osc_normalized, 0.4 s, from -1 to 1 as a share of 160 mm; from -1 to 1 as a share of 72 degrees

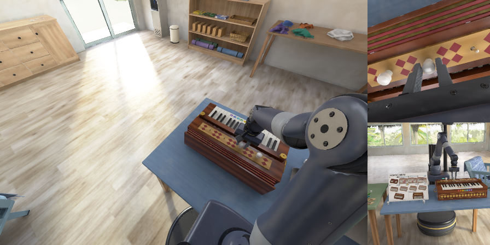R 446 172 181, 1 0 -100, 0 100 0, 28. Base. Camera 1 200 775, 50 38 -78, 61 -79 0

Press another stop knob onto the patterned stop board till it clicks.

[0.002, -0.003, 0.022, 0.000, 0.000, 0.000, 0.38, 0.000, 0.000, 0.000]
